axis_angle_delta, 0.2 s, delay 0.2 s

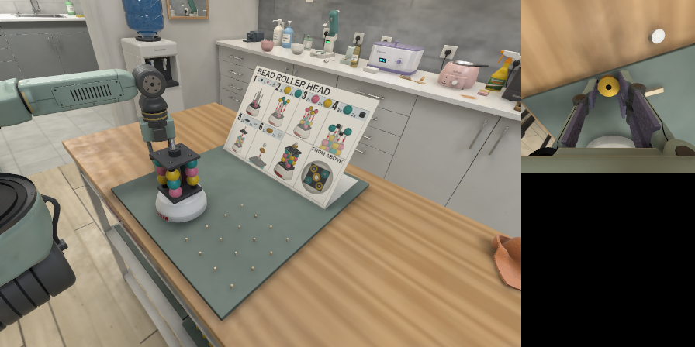R 624 243 34, 0 0 -100, 88 -47 0, 29. Base. Camera 241 -349 470, 69 44 -57, 57 -82 6

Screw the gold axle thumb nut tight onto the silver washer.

position: -0.7 -1.5 4.9; rotation: 0.01 -0.02 1.00 4.8; gripper: 2.0
base: 0.0 0.0 0.0
